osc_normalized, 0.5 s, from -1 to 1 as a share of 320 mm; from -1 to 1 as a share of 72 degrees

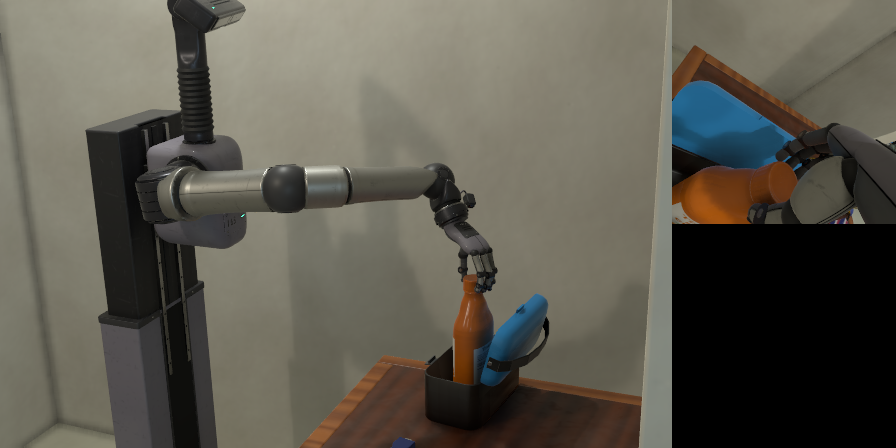R 646 -11 969, 0 -1 -100, 86 -50 0, 47, tips 12 10 104, 18 69 105, 3 70 105, -10 68 102. Camera 1109 -1562 1595, -41 86 -30, 91 42 -4

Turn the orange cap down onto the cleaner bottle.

[-0.008, -0.005, 0.000, 0.002, 0.000, 0.646, -0.18, 0.000, 0.000, 0.000, 0.000, 0.000, 0.000, 0.000, 0.000, 0.000, 0.000, 0.000, 0.000]
